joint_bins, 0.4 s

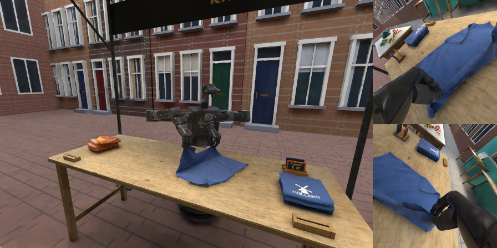R joints 125 66 -102 90 101 -68 -2, 551 -364 172, -6 -3 -100, 90 43 -7, 0, tips 16 43 122, 21 57 126, 5 55 124, -12 51 122, -27 54 109. L joints 108 -1 -91 104 67 -100 122, 422 -107 90, -3 -12 -99, -95 -30 7, 0, tips 16 -39 126, 23 -52 126, 4 -51 127, -12 -47 121, -28 -48 109. Torso joints 182. Base. Camera 1510 -707 545, -92 33 -22, 34 94 0

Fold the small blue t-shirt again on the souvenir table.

129 165 129 163 121 131 127 0 128 128 128 128 128 128 128 128 128 128 128 128 128 128 128 125 115 123 137 124 124 145 0 128 128 128 128 128 128 128 128 128 128 128 128 128 128 128 128 128 128 128
